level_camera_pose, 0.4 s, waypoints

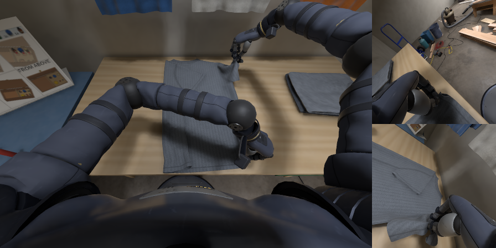R 248 372 590, 0 100 4, -88 -2 47, 0, tips 14 40 125, 22 50 126, 4 51 126, -12 47 122, -28 49 109. L 221 438 118, -1 100 -4, -97 0 24, 0, tips 15 -43 123, 16 -57 125, 4 -52 124, -12 -49 122, -28 -51 109. Base. Head 0 60. Camera 1290, 0 87 50, 100 0 0
R562593397500600504412498547000t500500500i500500500m500500500r500500500l500500500 L555610279499600496403500524000t500500500i500500500m500500500r500500500l500500500 B500500500 E500500

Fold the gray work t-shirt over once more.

R561592397500600505411498546000t505536482i497480491m501490494 L555609279499600496403500524000t503474487i503519492m501507497l500499500
